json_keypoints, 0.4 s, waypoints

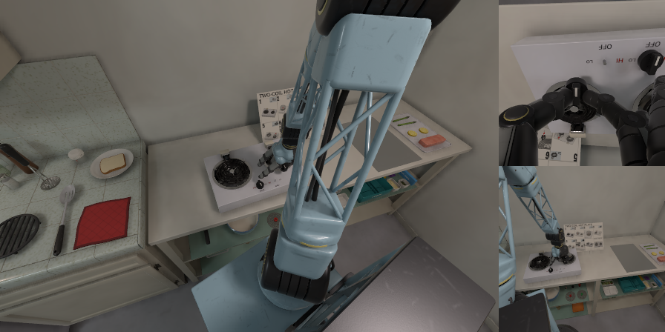R 416 -289 153, 21 -14 -97, 34 94 -6, 12, tips 0 -24 175, 30 106 172, 0 11 178, -30 95 176. Camera 4 162 841, 54 -36 -76, -55 -83 0
{"arm": {"points": [391.9, -272.6, 269.1, 411.0, -303.8, 153.7, 421.9, -273.9, 151.8], "thumb": [0.0, -24.0, 175.3], "index": [30.3, 105.8, 171.7], "middle": [0.0, 11.2, 178.4], "ring": [-30.3, 94.6, 176.5]}}

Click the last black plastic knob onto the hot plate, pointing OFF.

{"arm": {"points": [399.8, -239.7, 255.8, 418.7, -253.9, 137.7, 423.5, -234.4, 137.9], "thumb": [0.0, -2.1, 166.4], "index": [30.3, 108.1, 170.2], "middle": [0.0, -23.8, 157.4], "ring": [-30.3, 94.9, 176.2]}}
